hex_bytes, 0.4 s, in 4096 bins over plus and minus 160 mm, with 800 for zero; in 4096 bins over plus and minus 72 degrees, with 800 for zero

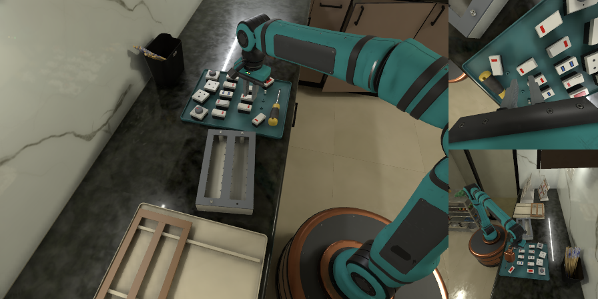R 75 602 652, 0 100 0, -82 0 58, 22. Base. Camera 692, -2 82 57, 100 3 0

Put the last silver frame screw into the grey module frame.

5447788087FC7FD45ECCC800800800
